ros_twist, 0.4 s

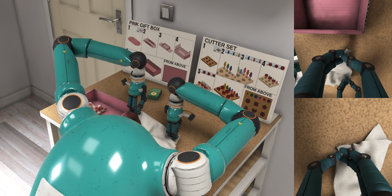R 442 45 28, 0 0 -100, -98 -19 1, 0, tips 0 -13 143, 12 -1 144, -12 -2 144. L 416 220 93, -1 0 -100, 100 -1 -1, 0, tips 0 4 142, 12 -6 145, -12 -6 145. Base. Camera -496 -550 897, 67 53 -53, 62 -78 0

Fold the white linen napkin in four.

right_twist: {linear: {x: 0.001, y: -0.003, z: 0.053}, angular: {x: 0.00, y: 0.00, z: -0.08}}
right_gripper: {position: 0.000}
right_thumb: {thumb_x: 0.000, thumb_y: 0.002, thumb_z: 0.000}
right_index: {index_x: 0.000, index_y: 0.000, index_z: 0.000}
right_middle: {middle_x: 0.000, middle_y: -0.003, middle_z: -0.001}
left_twist: {linear: {x: 0.007, y: -0.005, z: 0.022}, angular: {x: 0.00, y: 0.00, z: 0.00}}
left_gripper: {position: 0.000}
left_thumb: {thumb_x: 0.000, thumb_y: 0.000, thumb_z: 0.000}
left_index: {index_x: 0.000, index_y: 0.000, index_z: 0.000}
left_middle: {middle_x: 0.000, middle_y: 0.000, middle_z: 0.000}
cmd_vel: {linear: {x: 0.000, y: 0.000}, angular: {z: 0.000}}
